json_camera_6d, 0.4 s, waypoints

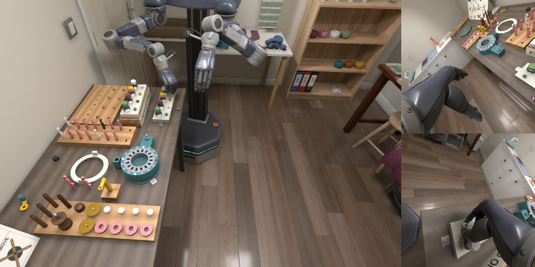R -168 -249 1251, -10 61 79, 67 62 -40, 4, tips 15 31 125, 16 58 126, 7 44 66, -10 42 59, -21 41 53. L 2 -230 959, -1 69 72, 27 -69 67, 96, tips 15 12 123, 21 -106 124, 4 -106 125, -13 -107 122, -28 -104 102. Base. Camera 1629, 1 -69 -72
{"right": {"position": [-0.168, -0.249, 1.251], "rotation": [0.732, -0.487, 0.476, 0.673, 0.625, -0.396], "gripper": 0.004, "thumb": [0.015, 0.031, 0.125], "index": [0.016, 0.058, 0.126], "middle": [0.007, 0.044, 0.066], "ring": [-0.010, 0.042, 0.059], "little": [-0.021, 0.041, 0.053]}, "left": {"position": [0.002, -0.230, 0.959], "rotation": [-0.963, -0.200, 0.179, 0.269, -0.694, 0.668], "gripper": 0.096, "thumb": [0.015, 0.012, 0.123], "index": [0.021, -0.106, 0.124], "middle": [0.004, -0.106, 0.125], "ring": [-0.013, -0.107, 0.122], "little": [-0.028, -0.104, 0.102]}, "base": [0.000, 0.000, 0.000]}

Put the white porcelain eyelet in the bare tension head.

{"right": {"position": [-0.167, -0.247, 1.251], "rotation": [0.731, -0.487, 0.478, 0.674, 0.621, -0.399], "gripper": 0.000, "thumb": [0.015, 0.038, 0.123], "index": [0.016, 0.052, 0.124], "middle": [0.007, 0.044, 0.066], "ring": [-0.010, 0.042, 0.059], "little": [-0.021, 0.041, 0.053]}, "left": {"position": [0.002, -0.230, 0.959], "rotation": [-0.963, -0.200, 0.179, 0.269, -0.694, 0.668], "gripper": 0.096, "thumb": [0.015, 0.012, 0.123], "index": [0.021, -0.106, 0.124], "middle": [0.004, -0.106, 0.125], "ring": [-0.013, -0.107, 0.122], "little": [-0.028, -0.104, 0.102]}, "base": [0.000, 0.000, 0.000]}
